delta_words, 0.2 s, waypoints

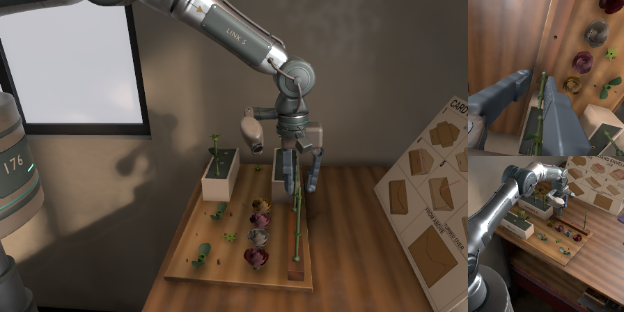R 119 382 661, 3 100 -1, -99 3 15, 28. Base. Camera 1302, -2 41 91, 100 4 0

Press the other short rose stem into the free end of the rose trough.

R right 3 down 4 tipaway 0 B500500500
